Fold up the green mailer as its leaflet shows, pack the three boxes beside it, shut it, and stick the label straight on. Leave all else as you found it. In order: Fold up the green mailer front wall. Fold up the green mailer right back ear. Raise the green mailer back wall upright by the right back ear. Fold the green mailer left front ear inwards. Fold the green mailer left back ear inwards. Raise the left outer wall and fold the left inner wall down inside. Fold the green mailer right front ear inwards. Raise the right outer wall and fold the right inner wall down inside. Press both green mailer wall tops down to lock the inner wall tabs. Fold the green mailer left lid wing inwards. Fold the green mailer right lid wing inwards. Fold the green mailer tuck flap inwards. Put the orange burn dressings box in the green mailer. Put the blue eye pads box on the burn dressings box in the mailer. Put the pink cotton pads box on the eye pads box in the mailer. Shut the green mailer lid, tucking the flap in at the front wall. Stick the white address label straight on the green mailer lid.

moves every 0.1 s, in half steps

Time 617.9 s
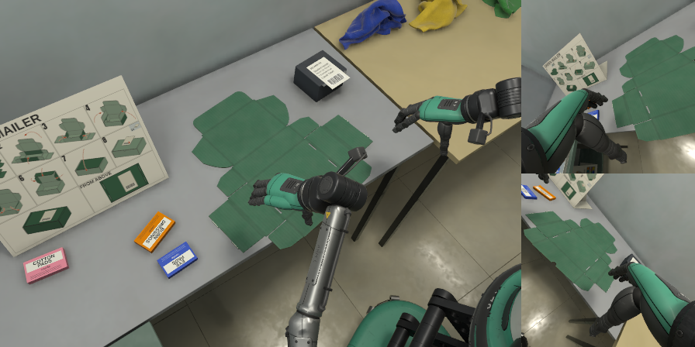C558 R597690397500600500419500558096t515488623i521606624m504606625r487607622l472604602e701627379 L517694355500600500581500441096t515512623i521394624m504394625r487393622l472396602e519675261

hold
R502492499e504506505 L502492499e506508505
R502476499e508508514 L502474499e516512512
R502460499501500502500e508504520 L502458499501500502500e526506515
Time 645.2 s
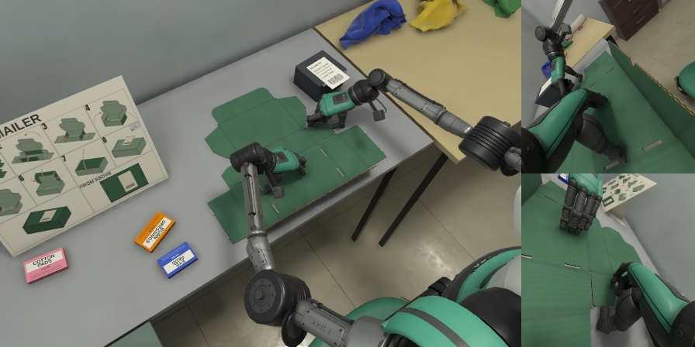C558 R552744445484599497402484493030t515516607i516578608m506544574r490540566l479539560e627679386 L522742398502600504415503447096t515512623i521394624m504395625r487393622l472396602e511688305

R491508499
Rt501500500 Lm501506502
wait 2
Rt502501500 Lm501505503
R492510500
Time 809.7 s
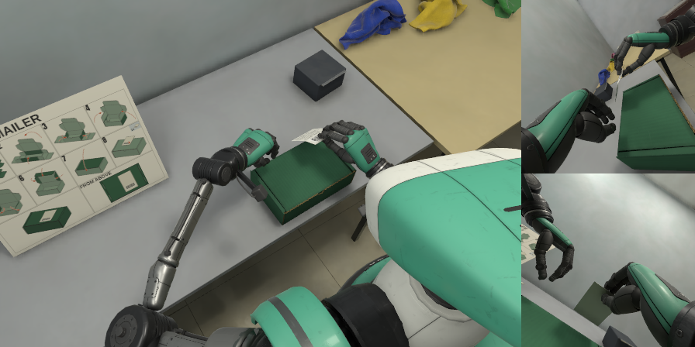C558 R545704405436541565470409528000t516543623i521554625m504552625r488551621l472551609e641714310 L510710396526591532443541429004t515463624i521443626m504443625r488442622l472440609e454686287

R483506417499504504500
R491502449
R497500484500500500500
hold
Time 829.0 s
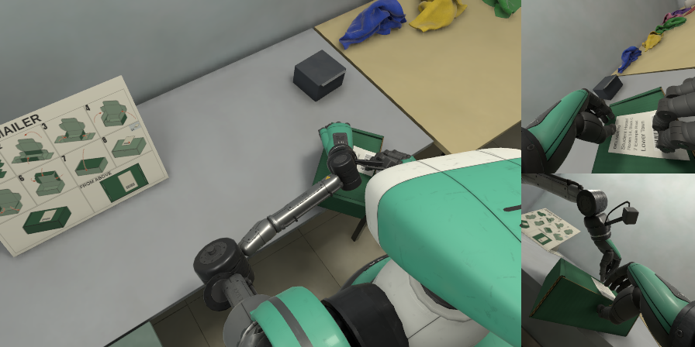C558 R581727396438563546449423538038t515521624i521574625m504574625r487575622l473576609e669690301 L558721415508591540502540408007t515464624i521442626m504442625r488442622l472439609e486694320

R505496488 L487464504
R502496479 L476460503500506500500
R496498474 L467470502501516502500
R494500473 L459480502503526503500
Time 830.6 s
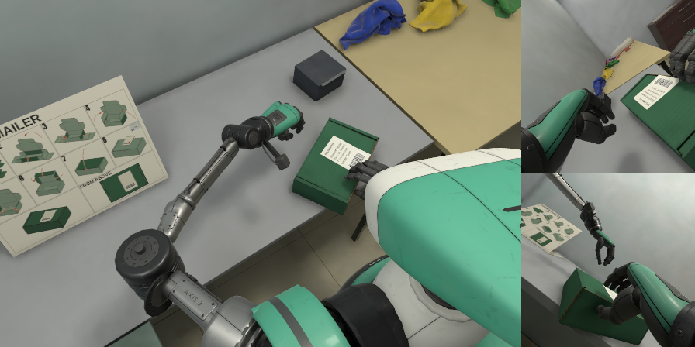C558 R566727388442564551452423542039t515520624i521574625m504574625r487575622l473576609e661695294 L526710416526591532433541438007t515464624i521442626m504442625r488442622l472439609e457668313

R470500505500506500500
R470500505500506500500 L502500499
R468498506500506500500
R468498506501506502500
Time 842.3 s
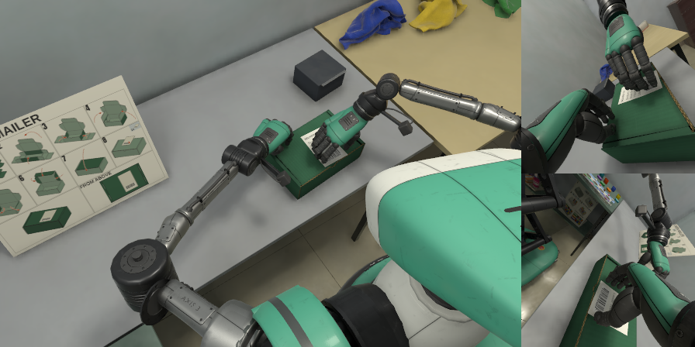C558 R553720408492599508415498448062t515508625i521585625m504585626r488586622l473588609e649667382 L520723415521591537445542428006t515464624i521442626m504442625r488442622l472439609e455670309

R501500502500500500500
hold
R498500501500502500500t500502500i500497500m500497500r500498500l500497500
R498498501500516500500t500508500i500491500m500491500r500492500l500491500 Lt501513502
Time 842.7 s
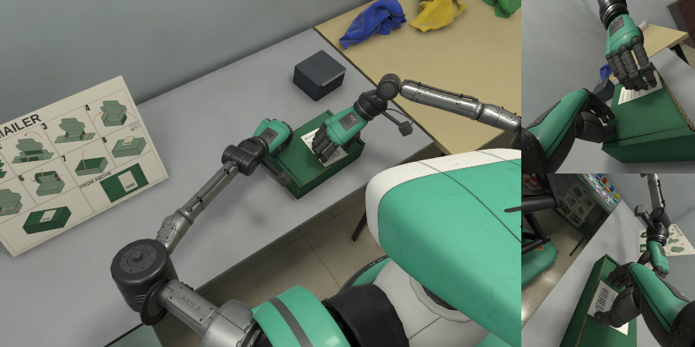C558 R553720408492599508414497450059t515509625i521583625m504583626r488585622l473586609e649667381 L520723415521591537445542428006t515464624i521442626m504442625r488442622l472439609e455670309

R499496502500530500500t500501500i500499500m500499500r500493500l500494500
R497494505498536501500t500510499i500495500m500498499r500493500l500495500
R495494504498536501500t500501500i500498500m500497500r500498500l500498500
R497496503500536500500t500504500i500495500m500495500r500497500l500497500
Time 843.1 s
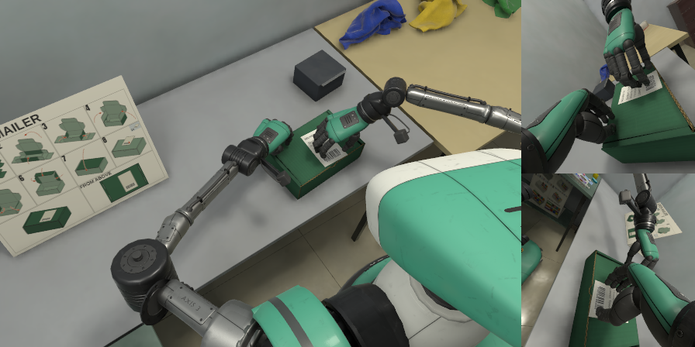C558 R552719409495599509403498474047t515516624i521577625m504578625r488577622l473579609e653665380 L520723415521591537445542428007t515464624i521442626m504442625r488442622l472439609e455670309

R497496503501536502500t500503500i500497500m500495500
R497496503499536502500t500513498i500493499m500498499
R497496503498536501500t500501500i500499500m500498500 L499512498
R497498505498536501500t500498500
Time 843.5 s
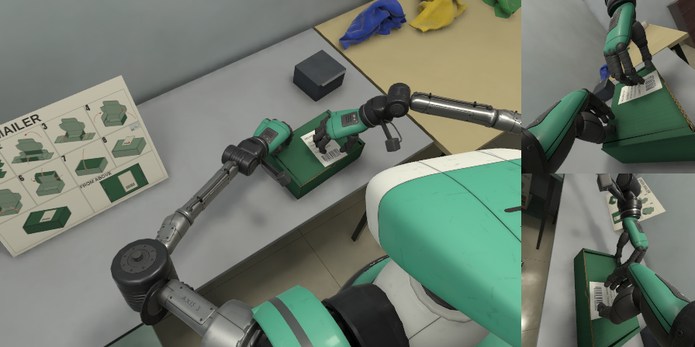C558 R552718410497600509400497502037t515522624i521573625m504575625r488575622l473577609e656664378 L520723415521591537445542427007t515464624i521442626m504442625r488442622l472439609e455670309

R497498505500536500500 Lt501512502
R497498503500536500500
R495498504498538501500 L499514496
R495500504498538501500
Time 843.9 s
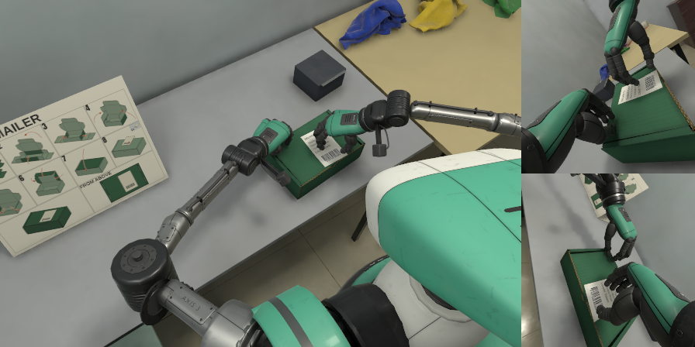C558 R552718411500600509405497530040t515519624i521574625m504574625r488575622l473577609e656664377 L520723415521591537445542427007t515464624i521442626m504442625r488442622l472439609e455670309

R497502503500536500500
R497504503500536500500e493502504
R497504503498536501500 Lt500512503
R495502504498536501500
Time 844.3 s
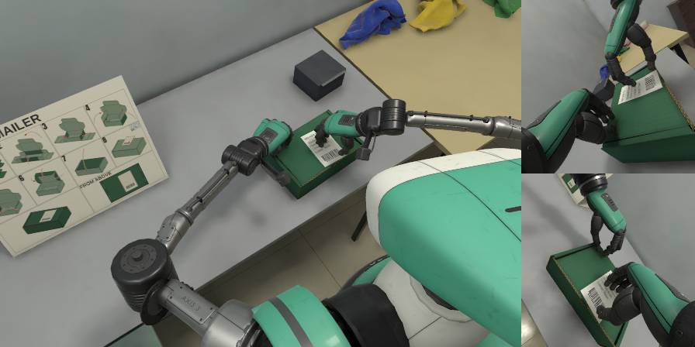C558 R551718412502600508414497552040t515519624i521574625m504574625r488575622l473577609e655665378 L520723415521591537445542428007t515464624i521442626m504442625r488442622l472439609e455669309

R497506503500538500500
R497506503500538500500
R497506505498536501500
R495504506499534502500
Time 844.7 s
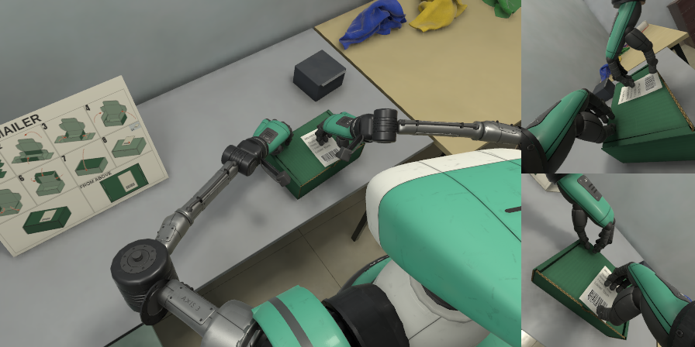C558 R551720412503600507432497574040t515519624i521574625m504574625r488575622l473577609e651668380 L520723415521591537445542428006t515463624i521442626m504442625r488442622l472439609e455669309

R495506504500532500500
R496510501500526500500
R499514502500516500500
R501516502
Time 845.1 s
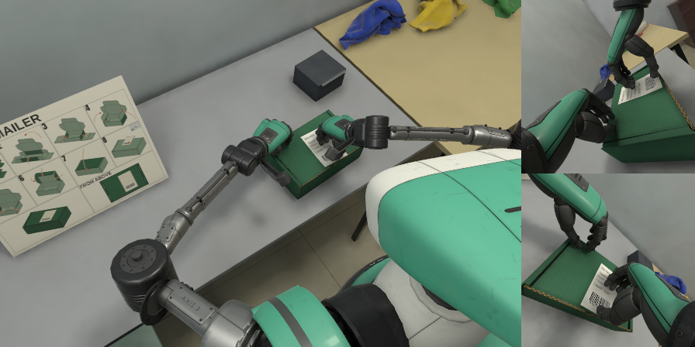C558 R550722413504600506448497585040t515519624i521574625m504574625r488575622l473577609e647672381 L520723415521591537445542428006t515463624i521442626m504442625r488442622l472439609e455669309

R500516500
R500510500
hold
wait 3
R501506502
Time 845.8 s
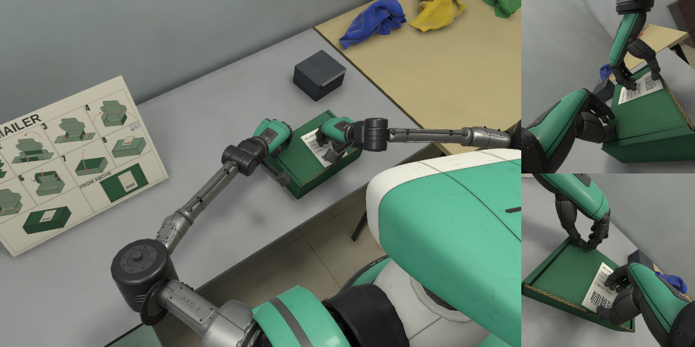C558 R550723413504600506448497585040t515519624i521574625m504574625r488575622l473577609e647672380 L520723415521591537445542428006t515463624i521442626m504442625r488442622l472439609e455669309

hold
Rt499501501
R500504500
Ri501501501
hold
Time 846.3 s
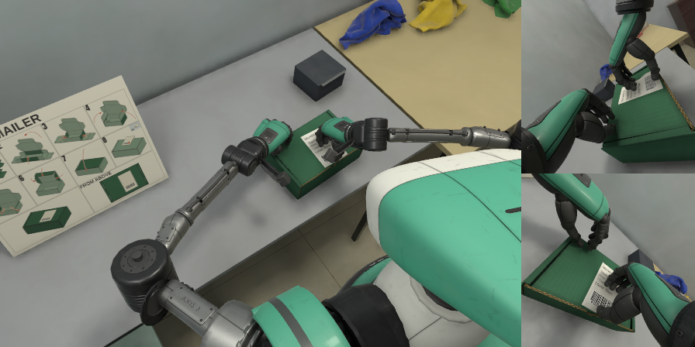C558 R550723413504600506448497585039t515520625i521574625m504574625r488575622l473577609e647673381 L520723415521591537445542428006t515463624i521442626m504442625r488442622l472439609e455670309

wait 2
Rt500505500i500496500m500497500r499496500l500497500
R499506502502500501500t500507500i500493500m500495500r499494500l500492500
R499508502507500502500t500507499m500495500r500494500l500490500
R499508504505500503500t501508499i500494499m500495500r500494500l500495500
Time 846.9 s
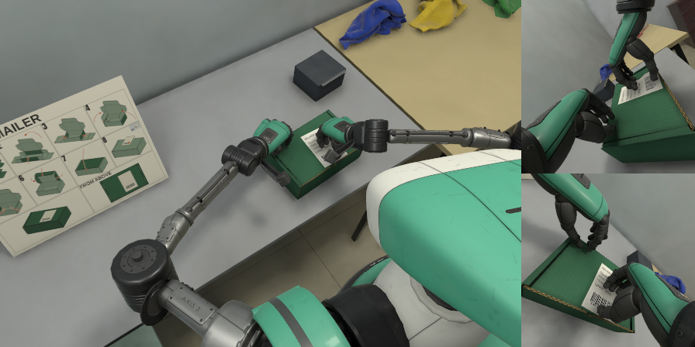C558 R550723413503600508448494585033t514521625i521568626m504569625r487570622l473570609e647673380 L520723415521591537445542428006t515463624i521442626m504442625r488442622l472439609e455670309

R498508507t501505499i500498499m500499500r500495500l500497500
R497506509t502510498i500495499m500499499 Lt501513502
R497506509t502516496i499493498m500498498
R496504507t502519495i499492498m500496499
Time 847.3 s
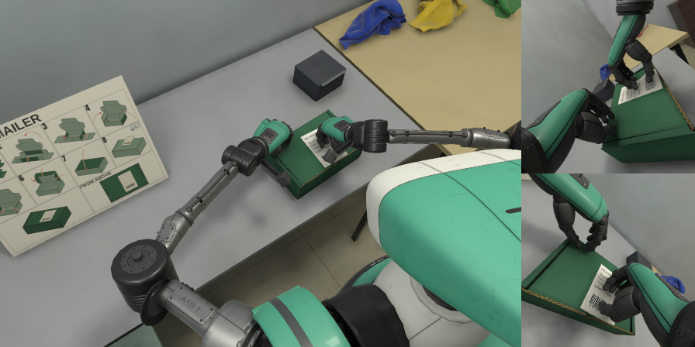C558 R550723414502600509448494585018t515531623i521562624m504567624r487565622l473567609e647673380 L520723415521591537445542428006t515463624i521442626m504442625r488442622l472439609e455670309

R497502505i500494498
Rm500497500 L499514498
Rt500501500i500499500
Rt499486505i500508503m500501501
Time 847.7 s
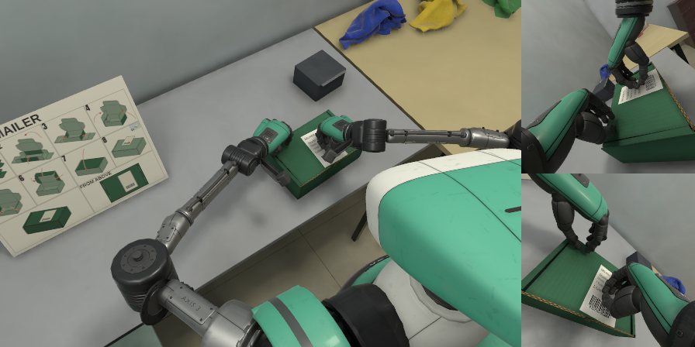C558 R549724415502600509448493585002t516543620i521556623m504563624r487565622l473567609e647673380 L520723415521591537445542427007t515464624i521442626m504442625r488442622l472439609e456670309

L499512498
Rt499487503i500508502m500504501r500503500l500502500
R500500500502500501500t500485501i500510500m500509500r500508500l500508500 L499514498
R500498500505500503500t500478500i500514500m500513500r500513500l500513500
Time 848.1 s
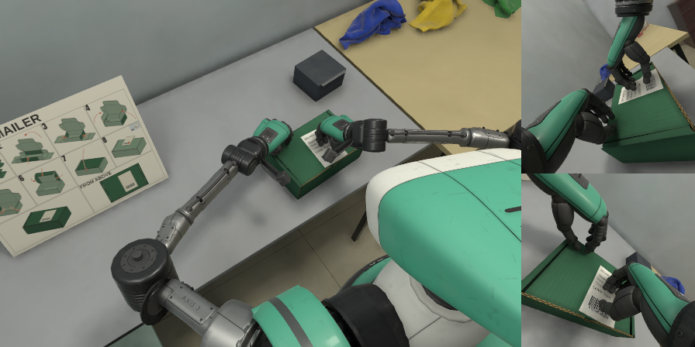C558 R549723415502600510448493585020t515531624i521565626m504566625r487567622l473568609e647673380 L520723415521591537445542427007t516464624i521442626m504442625r488442622l472439609e456669309

R502498499505500503500t500473499i500516500m500516500r500514500l500516500
R501496502506500505500t500478498m500511500r500511499
R501496502507500504500t500485498
R500496500507500504500t500498500
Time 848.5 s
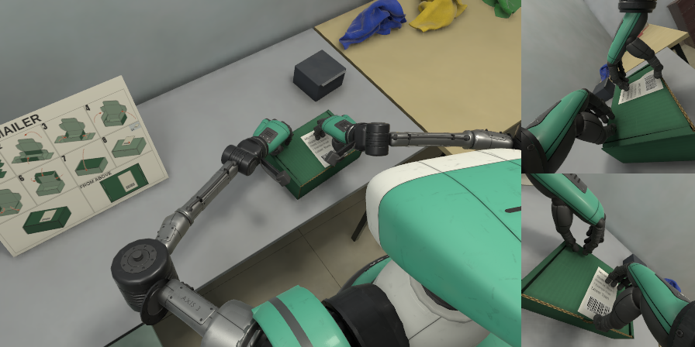C558 R549722415499599515449486585065t516503623i521583626m504583625r487583621l473586609e649673379 L520723415521591537445542427007t516464624i521442626m504442625r488442622l472439609e456669309

R499496498506500505500t501503501 Lt499511503
R502496499505500503500t500505501
R501494502505500503500t500505501
R500494500506500505500t499504501 L499514498
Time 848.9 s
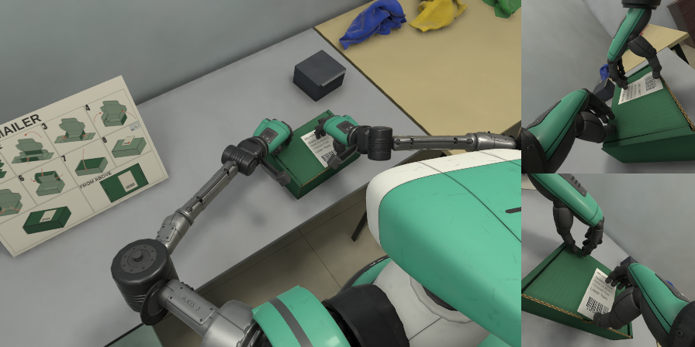C558 R550721415496598519449482584061t516507624i521583626m504584625r487584621l473586609e650673379 L520723415521591537445542427006t515463624i521442626m504442625r488442622l472439609e456669309

R500496500506500505500t499503500
R501496502507500504500
R500498500507500504500t500501500 L499512498
R499500498507500504500
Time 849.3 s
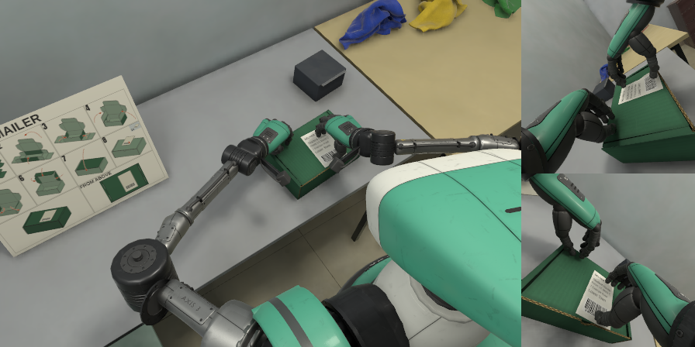C558 R550720415493597525450475583059t515510624i521583626m504584625r487584621l473586609e651673378 L520723415521591537445542427006t515464625i521442626m504442625r488442622l472439609e455669309

R502500499508500506500 L499514498t499512502
R502500499508500506500
R501502498508500506500 L499512498
R499502498507500504500 L499512498
